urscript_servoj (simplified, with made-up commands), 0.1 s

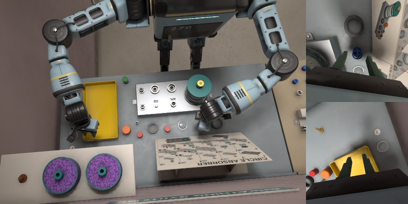R joints 125 69 -120 88 89 -63 32, 527 -508 88, 22 -5 -97, -22 -97 0, 32. L joints 109 11 -105 81 -88 76 -41, 509 22 50, -1 1 -100, 94 -34 -1, 57. Torso joints 459. Base. Camera 736 -205 1133, -31 0 -95, 7 100 -2
right: servoj([2.1792, 1.2040, -2.0917, 1.5304, 1.5549, -1.0997, 0.5595])
right: rq_move(181)
left: servoj([1.9072, 0.1946, -1.8273, 1.4064, -1.5351, 1.3222, -0.7115])
left: rq_move(123)
set_torso([0.459])
set_base([0.000, 0.000, 0.0000])

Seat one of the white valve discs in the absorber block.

right: servoj([2.1421, 1.1707, -2.1044, 1.3425, 1.6110, -1.0475, 0.4966])
left: servoj([1.9143, 0.1967, -1.8248, 1.4116, -1.5339, 1.3264, -0.7084])
set_torso([0.458])
set_base([0.000, 0.000, 0.0001])
